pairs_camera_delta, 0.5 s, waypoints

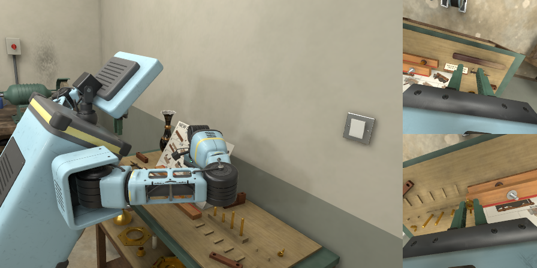R -24 200 1177, -7 95 30, -58 -28 77, 17. L -388 -12 1430, -6 95 29, -61 -27 75, 30. Base. Camera 1487, 7 -95 -30

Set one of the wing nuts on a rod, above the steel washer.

R: position x=-40 y=-54 z=+74 rotation rx=+0.6 ry=-0.7 rz=-0.3 grip=-17 | L: rotation rx=+0.0 ry=+0.0 rz=+0.0
